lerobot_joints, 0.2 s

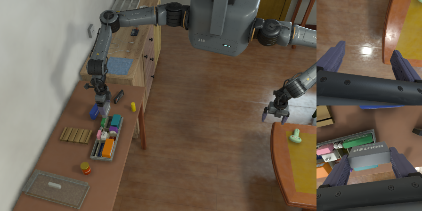R joints 91 65 -109 84 -72 3 7, 475 -490 804, -1 0 -100, -98 -20 0, 80. L joints 63 97 -106 136 -56 -27 129, 187 399 746, 0 0 -100, -14 99 0, 94. Torso joints 581. Base. Camera 1331 202 1974, -62 -26 -74, -37 93 -2
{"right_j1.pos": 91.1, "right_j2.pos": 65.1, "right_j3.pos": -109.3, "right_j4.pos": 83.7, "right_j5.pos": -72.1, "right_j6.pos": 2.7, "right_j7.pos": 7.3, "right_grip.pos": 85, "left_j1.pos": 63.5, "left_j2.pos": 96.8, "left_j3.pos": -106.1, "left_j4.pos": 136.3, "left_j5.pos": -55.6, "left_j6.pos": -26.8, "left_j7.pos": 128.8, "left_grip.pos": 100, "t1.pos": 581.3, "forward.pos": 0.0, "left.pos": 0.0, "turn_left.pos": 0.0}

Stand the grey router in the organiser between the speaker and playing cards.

{"right_j1.pos": 90.0, "right_j2.pos": 60.6, "right_j3.pos": -108.8, "right_j4.pos": 80.5, "right_j5.pos": -71.5, "right_j6.pos": 3.2, "right_j7.pos": 6.5, "right_grip.pos": 80, "left_j1.pos": 63.4, "left_j2.pos": 96.8, "left_j3.pos": -106.2, "left_j4.pos": 136.4, "left_j5.pos": -55.4, "left_j6.pos": -26.8, "left_j7.pos": 128.8, "left_grip.pos": 100, "t1.pos": 581.3, "forward.pos": 0.0, "left.pos": -0.1, "turn_left.pos": 0.0}
